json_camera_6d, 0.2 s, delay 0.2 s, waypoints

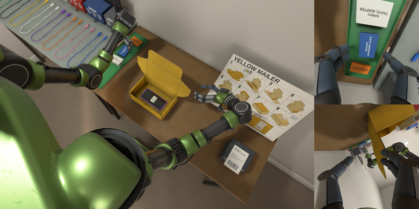R 222 -71 903, -81 -29 51, -58 57 -59, 65, tips 0 -42 145, 12 41 147, -12 41 146. L -215 -375 1107, 1 38 93, -87 -45 20, 79, tips 0 48 145, 12 -48 147, -12 -47 146. Base. Camera 1757, -2 -38 -93
{"right": {"position": [0.222, -0.071, 0.903], "rotation": [0.116, 0.768, 0.629, -0.576, 0.569, -0.588], "gripper": 0.065, "thumb": [0.000, -0.042, 0.145], "index": [0.012, 0.041, 0.147], "middle": [-0.012, 0.041, 0.146]}, "left": {"position": [-0.215, -0.375, 1.107], "rotation": [-0.490, 0.809, -0.324, -0.872, -0.448, 0.197], "gripper": 0.079, "thumb": [0.000, 0.048, 0.145], "index": [0.012, -0.048, 0.147], "middle": [-0.012, -0.047, 0.146]}, "base": [0.000, 0.000, 0.000]}

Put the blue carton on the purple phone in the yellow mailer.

{"right": {"position": [0.222, -0.071, 0.902], "rotation": [0.103, 0.772, 0.628, -0.581, 0.559, -0.592], "gripper": 0.066, "thumb": [0.000, -0.042, 0.146], "index": [0.012, 0.041, 0.147], "middle": [-0.012, 0.041, 0.146]}, "left": {"position": [-0.216, -0.364, 1.150], "rotation": [-0.490, 0.809, -0.324, -0.872, -0.449, 0.197], "gripper": 0.066, "thumb": [0.000, 0.041, 0.145], "index": [0.012, -0.042, 0.147], "middle": [-0.012, -0.042, 0.146]}, "base": [0.000, 0.000, 0.000]}
